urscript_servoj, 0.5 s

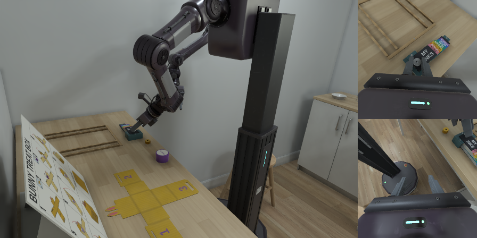R joints 72 7 -117 71 -45 31 -162, 337 85 905, -51 42 -75, 63 78 1, 59. L joints -12 67 -65 111 49 -47 -109, 321 365 871, 61 32 -72, 47 -88 0, 20. Torso joints 894. Base. Camera -582 1044 1379, 63 -68 -38, -72 -69 5
servoj([1.2494, 0.1211, -2.0394, 1.2448, -0.7811, 0.5477, -2.8344]) # right
rq_move(119) # right
servoj([-0.2060, 1.1655, -1.1382, 1.9363, 0.8559, -0.8237, -1.9038]) # left
rq_move(208) # left
set_torso([0.894])
set_base([0.000, 0.000, 0.0000])

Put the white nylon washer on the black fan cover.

servoj([-0.2026, 1.1426, -1.1402, 1.9030, 0.8474, -0.8101, -1.8972]) # left
rq_move(232) # left
set_base([0.000, 0.000, -0.0002])
